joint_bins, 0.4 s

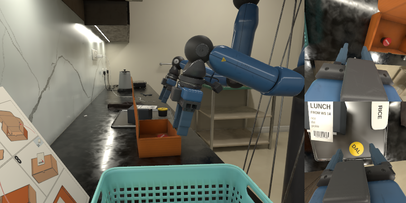R joints 50 -2 113 15 -92 -37, 384 -488 961, 40 -7 -91, -17 -98 0, 84. L joints -14 14 100 5 -102 6, 533 82 981, 17 -13 -98, -18 -98 10, 44. Torso joints 788. Base. Camera 776 614 1167, -28 -94 -18, -96 29 -1

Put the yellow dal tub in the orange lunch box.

129 127 119 128 137 125 227 128 128 128 128 128 128 119 128 128 128 128
